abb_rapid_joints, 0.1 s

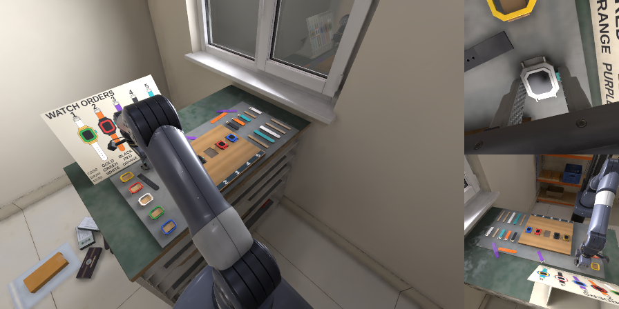R joints 3 59 54 0 67 -95, 655 -32 886, -1 0 -100, 100 4 -1, 41. Torso joints 503. Base. Head -43 46. Camera 0 98 1530, 50 -48 -72, -69 -73 0
MoveAbsJ [3.1,59.5,53.6,0.0,67.2,-95.3], vmax, fine, tool0;
g_MoveTo 41.3;
Set_torso [503.2];
Set_base [0.0,0.0,0.0];
Set_head [-43.5,46.3];

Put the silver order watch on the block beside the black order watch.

MoveAbsJ [3.2,58.9,53.5,0.0,67.9,-94.6], vmax, fine, tool0;
g_MoveTo 32.2;
